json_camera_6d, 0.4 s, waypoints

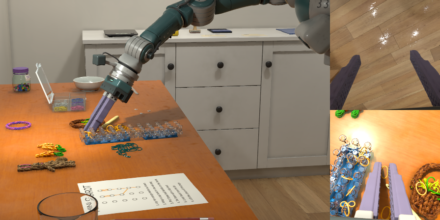R -182 46 1341, -52 85 -7, -47 -22 85, 11. L 491 105 1017, -6 97 24, 25 -22 94, 80. Camera 396, 0 -97 -25
{"right": {"position": [-0.182, 0.046, 1.341], "rotation": [-0.713, -0.474, -0.517, -0.472, -0.222, 0.853], "gripper": 0.011}, "left": {"position": [0.491, 0.105, 1.017], "rotation": [-0.967, -0.112, 0.227, 0.247, -0.218, 0.944], "gripper": 0.080}}

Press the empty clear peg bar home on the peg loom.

{"right": {"position": [-0.182, 0.024, 1.336], "rotation": [-0.713, -0.474, -0.517, -0.475, -0.217, 0.853], "gripper": 0.014}, "left": {"position": [0.491, 0.106, 1.017], "rotation": [-0.967, -0.112, 0.227, 0.247, -0.218, 0.944], "gripper": 0.080}}
